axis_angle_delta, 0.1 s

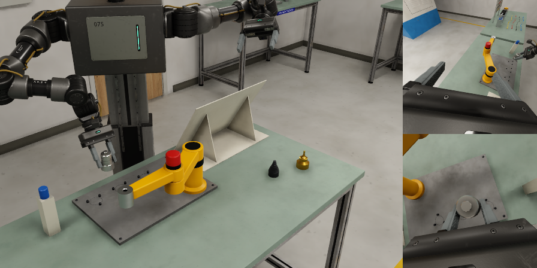R 467 -51 1036, 46 30 -84, 54 -84 0, 45. L 325 487 1381, 79 -36 -50, -52 -83 -22, 110. Base. Camera 1728 135 1824, -87 10 -48, 12 99 0

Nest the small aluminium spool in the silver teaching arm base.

right position: -1.4 -1.3 -4.1; rotation: 0.01 0.11 -0.99 4.5; gripper: 3.5
left position: 0.0 0.0 0.0; rotation: 0.26 -0.93 0.25 0.1
base: 0.0 0.0 0.0
